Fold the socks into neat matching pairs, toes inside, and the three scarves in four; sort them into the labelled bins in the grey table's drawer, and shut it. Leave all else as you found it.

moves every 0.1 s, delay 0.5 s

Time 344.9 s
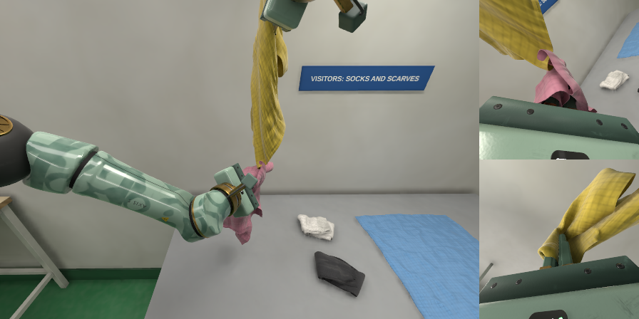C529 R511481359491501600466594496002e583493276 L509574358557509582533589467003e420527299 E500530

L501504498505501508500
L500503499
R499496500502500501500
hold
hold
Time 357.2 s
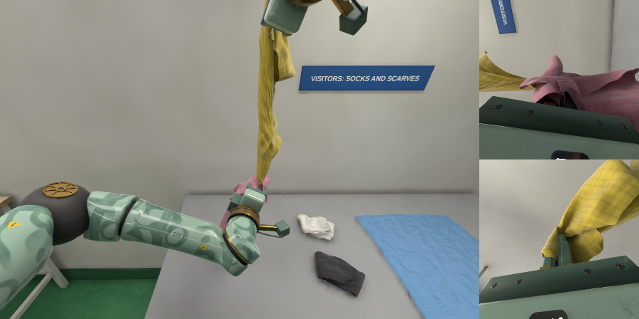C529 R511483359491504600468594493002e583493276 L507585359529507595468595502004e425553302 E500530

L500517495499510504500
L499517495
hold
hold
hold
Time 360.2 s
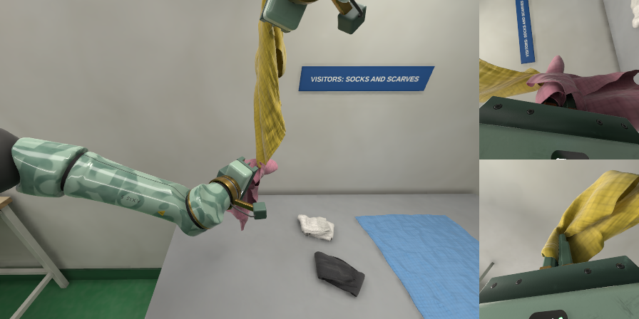C529 R511481359491500600466594497002e583493277 L509569358557509582467594512003e415530299 E500530

hold
hold
hold
hold
hold
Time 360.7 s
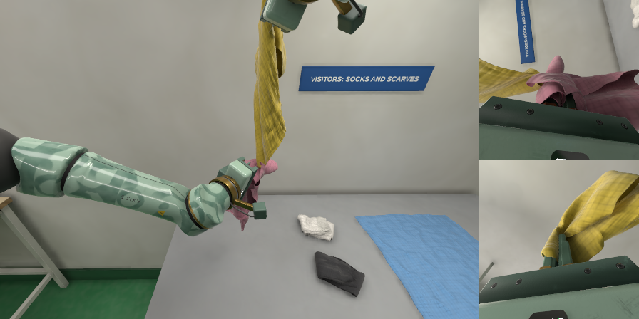C529 R511481359491500600466594497002e583493277 L509569358557509582467594512003e415530299 E500530

hold
R500499499501500493500 L500499499489498485500
R500499499502500485500 L500499499478496469500
R499499499502500482500 L499500499474496463500
R499499499501500482500 L499499500474496462500
R500500500501500483500 L499499500474495463500
R500499499502500483500 L500499500474495463500
R500500499502500483500e497493492 L500499500475496463500
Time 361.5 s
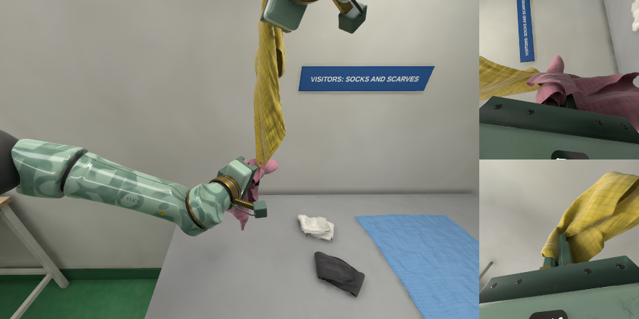C529 R512481359492500600473596498002e583492276 L509569358557510582483598500003e413536299 E500530

R500500499502500483500 L499499500475496463500
R499499499502500482500 L499499499475496463500
R500499499502500482500 L500499499475495463500
R500500499501500483500 L500499500475495463500
R500500499501500483500 L500499500474496463500
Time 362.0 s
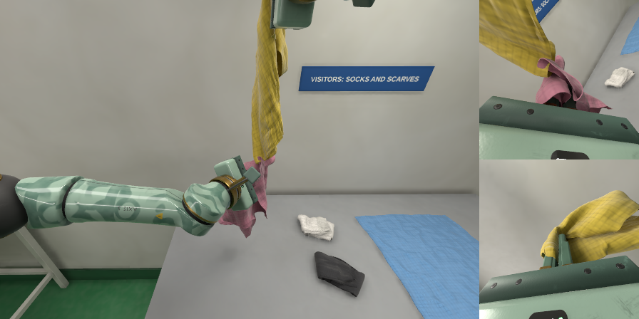C529 R511481359492500600507600501002e581489273 L509569358557510582551574455003e408554297 E500530

R500499499502499482500e497493493 L499500499474496464500
R500499499502499482500 L500499499475495464500
R500499499502500483500 L500499499475495463500
R500500499502500483500 L500500500474496463500
R499500499502500483500 L500500500475496463500
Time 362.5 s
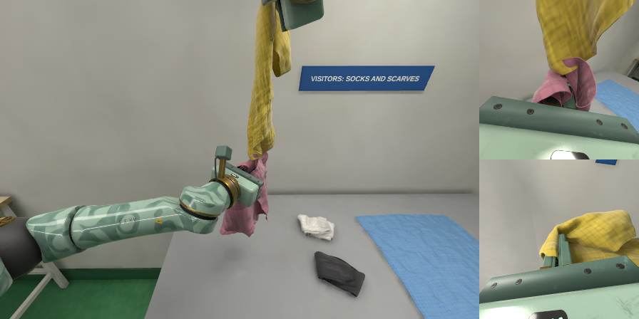C529 R511480359492500600540592503002e580486270 L509569358557510582582496443003e409572293 E500530

R499500499501500482500 L500499500475495463500
R500499499501500482500e495494492 L499499499474495464500
R500499499502500483500 L499499499474496464500
R500500499502500483500 L500500500475495463500
R500499499502500483500 L500500500475495463500
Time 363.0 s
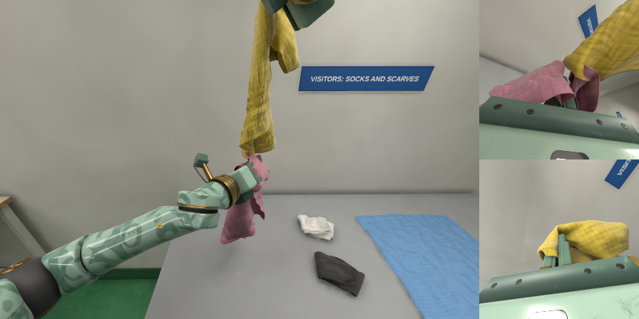C529 R512481359491499600568573506002e579483266 L509569358557510581554421471003e415589287 E500530

R500499499502500483500e501500500 L500500500474495463500
R500499499502499482500 L500499499474496464500
R500500500501499482500e501500500 L500500499475496464500
R500500500501500483500e501501501 L500500500475495464500
R500499499502500483500 L499500500474495463500
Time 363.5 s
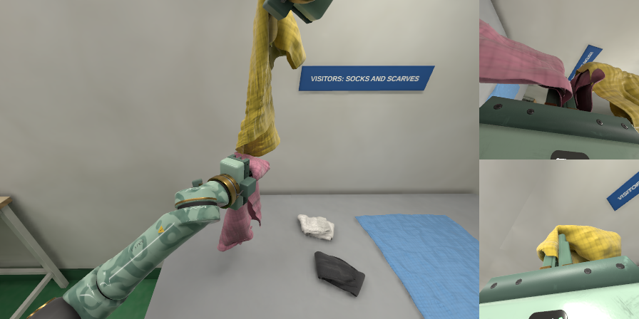C529 R511480359492499600589545508002e576480263 L509569358557510582488403520003e428603278 E500530

R500499499502500484500e500500500 L500499500476496466500
R500499499501500490500 L500499499486497479500
hold
hold
R499500499
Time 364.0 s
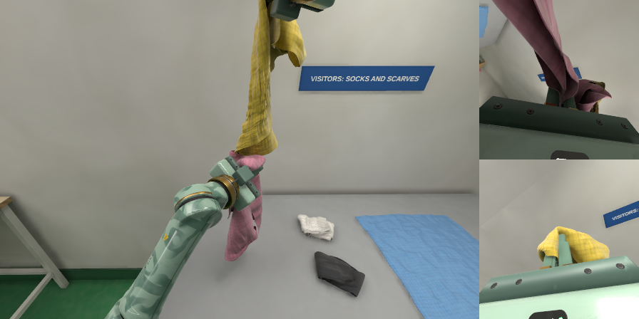C529 R511480359491500600599513509002e577480263 L509569358557510581430454555003e447611267 E500530

hold
hold
hold
hold
hold
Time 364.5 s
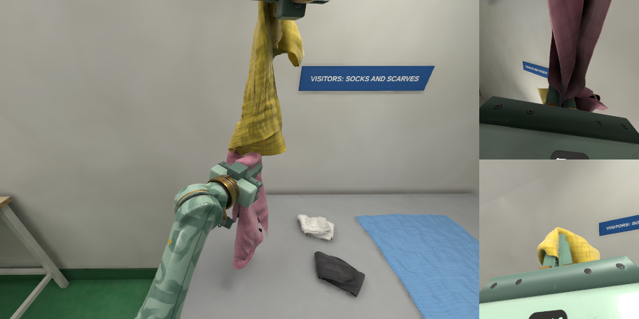C529 R511480359491500600600500509002e577480263 L509569358557509582420483558003e453611264 E500530

hold
hold
hold
hold
hold
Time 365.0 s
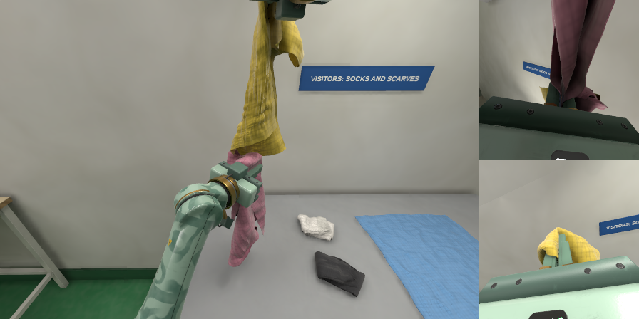C529 R511481359491500600600501509002e577480263 L509569358557509582420483558003e453611264 E500530

hold
hold
hold
hold
hold
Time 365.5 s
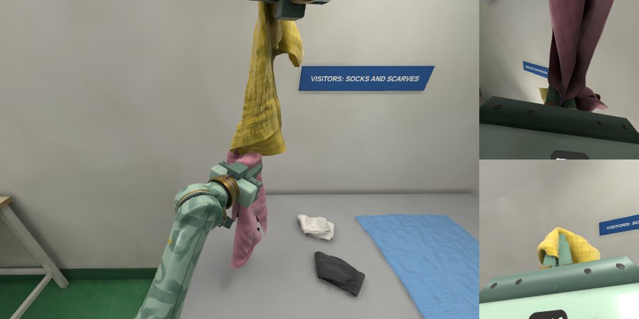C529 R511481359491500600600501509002e577480263 L509569358557509582420483558003e453611264 E500530

hold
hold
hold
hold
hold
hold
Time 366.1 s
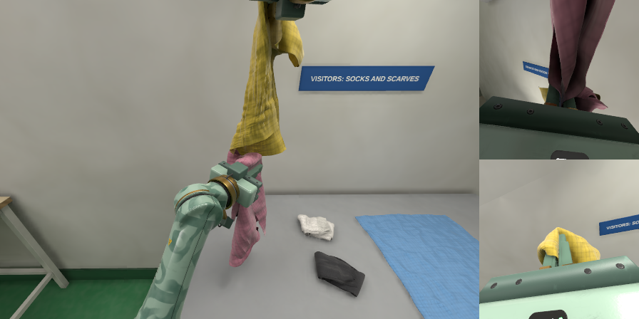C529 R511481359491500600600501509002e577480263 L509569358557509582420483558003e453611264 E500530

R498501493500499499500 L496501492498501500500
R495503487498498499500 L492502484496502501500
R494504483497497500500 L490503480495503501500
R494506483497497499500e508501498 L489504479494503501500
R494507483497497499500e509504501 L489505479494503502500
R494508483497496499500 L489507478494504502500
R493509482497496499500 L488508477493504502500
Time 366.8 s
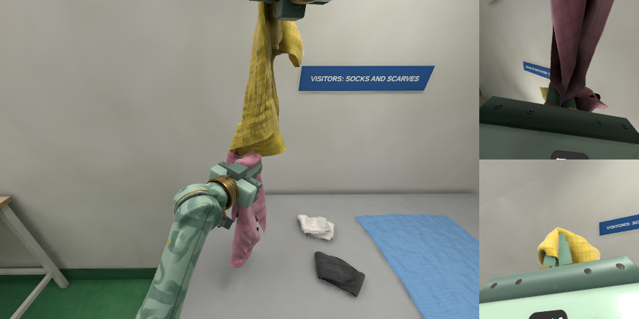C529 R511481357490500600600500510002e577480262 L508569355558511581421484559003e451612262 E500530

R492510481496496499500 L487508476493504502500
R492512482496496499500e506503500 L487509476493504502500
R493513483496496499500e508506505 L487510477492505502500
R493514485496496499500 L487512479491505502500
R493514485496495499500 L488513479491505502500
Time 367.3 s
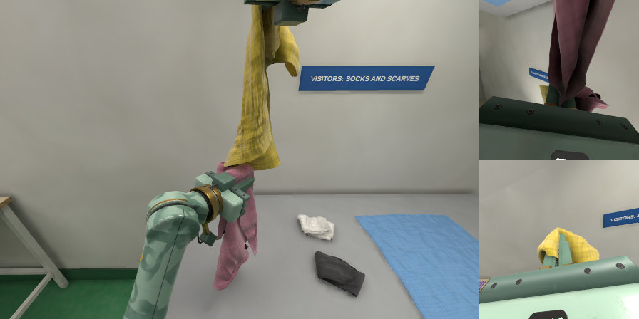C529 R507485348484506598599499516002e582481261 L502572343562521575425488565003e447615258 E500530

R493516486495495499500 L488514480491505502500
R493517488495495499500 L489515482491505503500
R493518490495495499500 L489517486491505503500
R494519492495495499500 L489517490491505503500e483500499
R496521496495496499500 L491518493492505503500e485499500
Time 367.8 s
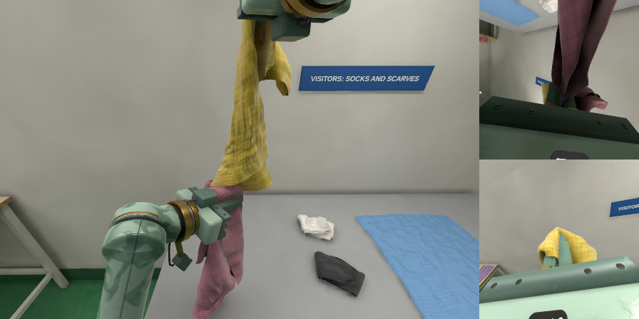C529 R503493339477514596597499524002e585483261 L494578331567534566431496572003e439618255 E500530

R497522499495497499500 L492519496494505504500e485499500
R497524501496498499500 L492521498496506505500e487500497
R497526502496499498500 L492524500497506505500e490500495
R497528504496500498500 L492527501498505506500e492501493
R498531506496500499500 L493529501498505506500e493502492
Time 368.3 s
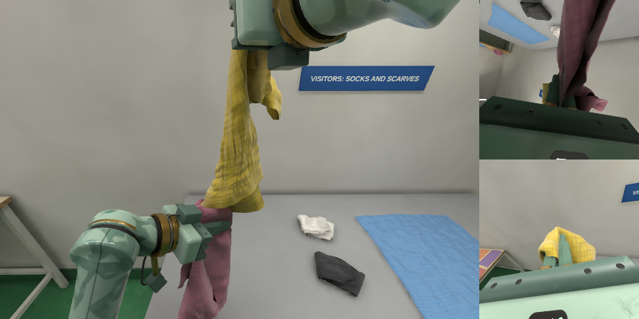C529 R500503333468524592595500533002e588485264 L488587323570548553438505578003e430618254 E500530

R499532508496500499500 L493531502498505506500e495502493
R499533509496500498500 L493532504498505507500e496502493
R498533509497500499500 L494532504499505507500
R498533509497500499500 L494531503499505506500
R499532510496500498500e493511514 L495530503498505506500
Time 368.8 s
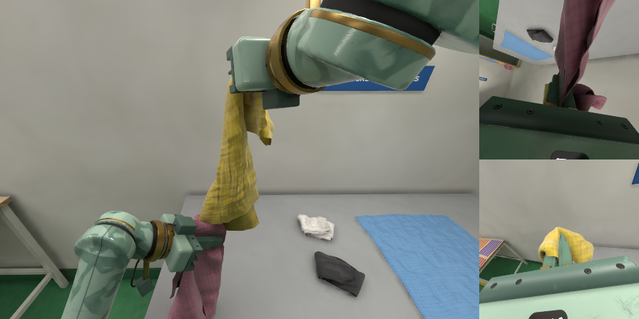C529 R498518335467532589594500535002e586489270 L484601323570558543445504584003e424619250 E500530

R499531510496500498500e492510513 L496529504498505506500
R498529510496500499500e493511513 L496526505499504505500
R498527510497500499500 L497523505499503504500
R499526510497500499500 L497522506499502504500
R499525512497500499500 L497522507499501503500e506500501
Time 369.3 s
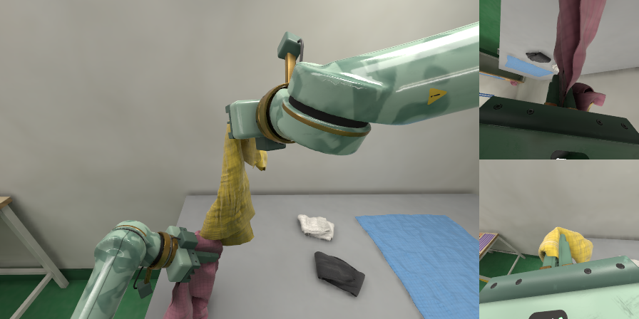C529 R497536340468539586594500535002e583495278 L480619325566567534454501589003e422619248 E500530

R499524513497500499500 L498521508499501503500e507500502
R499524512497500499500 L498520508499501503500e505499505
R499523512497500499500 L497519508499501503500e503499506
R499521513498500499500 L497518509499501503500e503499507
R498520513498500499500 L498517509499502503500e504498508
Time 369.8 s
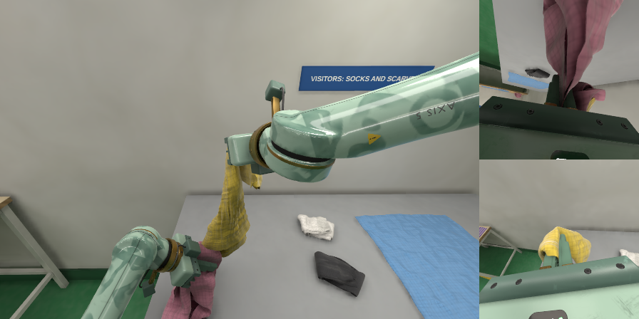C529 R497552346469545584594500535002e580502286 L479633328562573528460500592003e424619249 E500530

R499520514497500499500 L499516509499502502500
R499519514 L499515509499501502500
R499518513498500500500 L498514509499501503500
R499516512498500500500 L499513509
R500515512498500499500e493510506 L499512509500501502500
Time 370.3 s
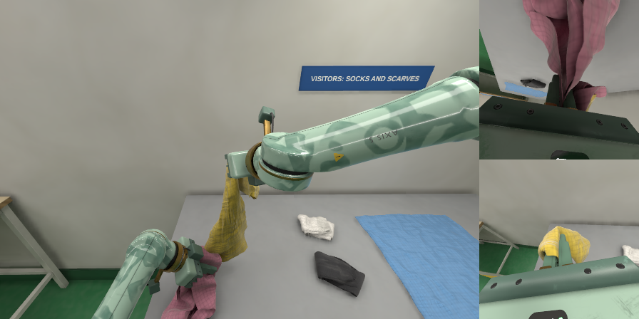C529 R496565354470550581594500535002e576509291 L477644333559577524462500593003e426618252 E500530

R499514511498500499500e493508505 L499511508500501502500
R499513510e494509505 L499510507499501502500
R500512510499500500500 L500509507499501502500
R500510509498500500500 L500508507
R500505504 L499504504500500501500
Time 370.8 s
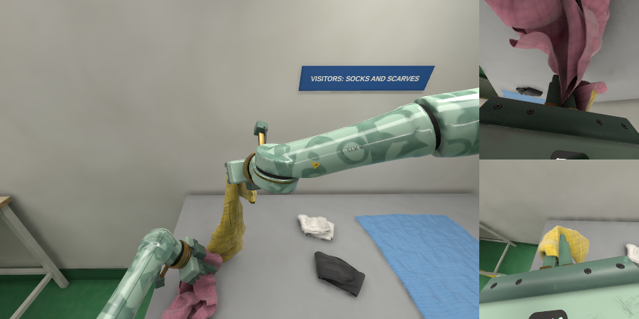C529 R495575361471554579594500535002e574516296 L477652338556580521464500593003e428616257 E500530

R500501500
R500499499
hold
E500501
E500512
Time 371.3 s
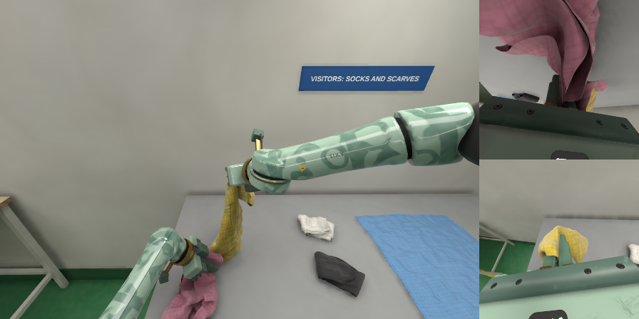C529 R495582367471557577594501535002e571521298 L476658343554582519466500594003e429615261 E500530

E500537
E500564
E500579
E500572
E500547
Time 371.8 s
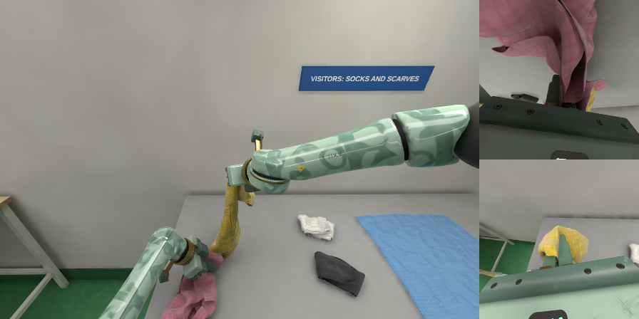C529 R495582367471557577594501535002e571521298 L476658343554582520466500594003e429615261 E500530

hold
hold
hold
hold
hold
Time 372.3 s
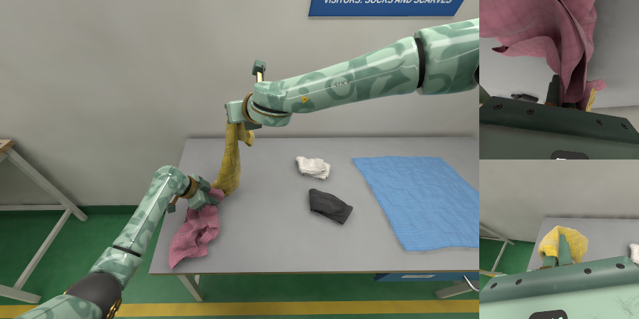C548 R495574370471557577594501534002e571513301 L476650346554582519466500594003e429607265 E500549

hold
hold
L500500500500500500511
hold
L500499500
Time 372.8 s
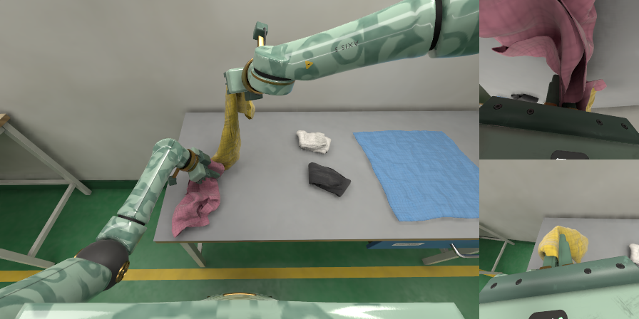C551 R495573371471557577594501534002e572512302 L476649347554582519466500594003e429606265 E500552

hold
L500499499500500500520
L499498499
L498497499500500500511
L497495498
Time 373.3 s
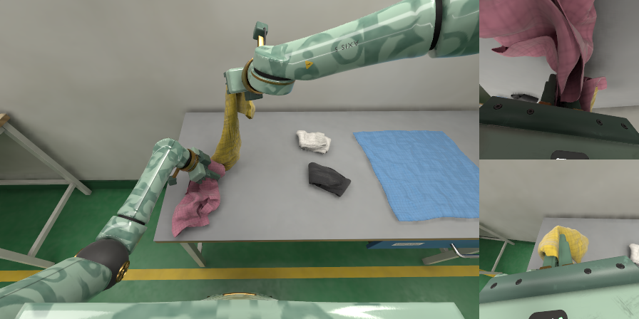C551 R495573371471557577594501534002e572512302 L476649347554582519466500594014e429605266 E500552

L494490497
L489482495
L484474492
L479468491
L477466493e482497499
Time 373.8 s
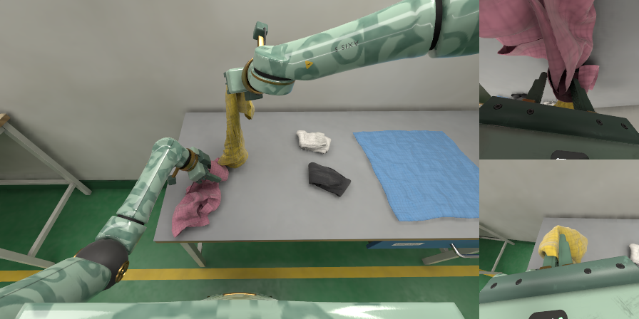C551 R495573371471557577594501534002e572512302 L476648346554582519466500594045e429606265 E500552

L478468495499501502500
L480471497498501505500
L480473498498500506500
L481476498498500506500
L482478499497500506500
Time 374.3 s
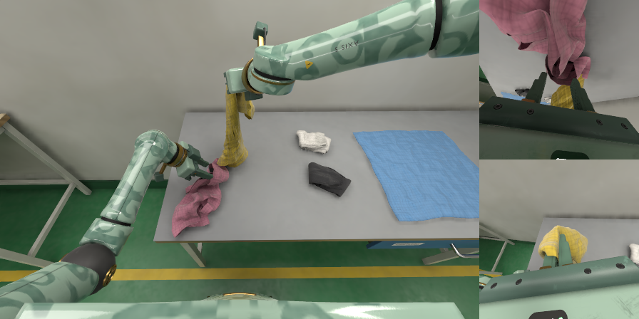C551 R495573371471557577594501534002e572512302 L467635343554582520466500594045e420605263 E500552

L484479499498500506500
L486482499498500505500e488488510
L489486499498500503500e492491508
hold
L499498500
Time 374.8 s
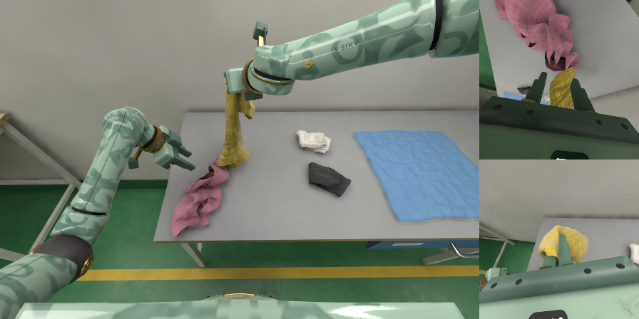C551 R495573371471557577594501534002e572512302 L456620342546587517466499594045e410599269 E500552

hold
hold
R503505497499500499500
R506510494498500498500
R507514493497500499500
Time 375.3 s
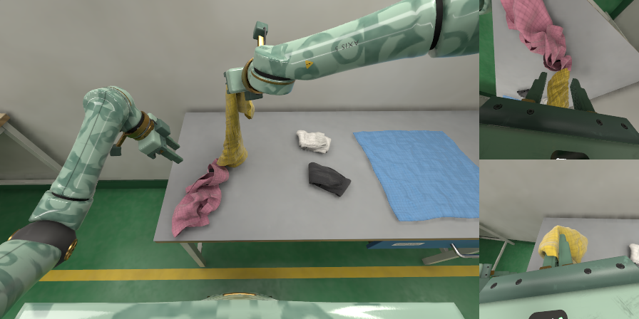C551 R495573371471557577594501534002e572512302 L451613341540590515466500594045e406595272 E500552

R508515493496500499500
R508517491496500498500e503502500
R508518490495500498500e503502500
R509519490495500498500e504503500
R510520489495500498500
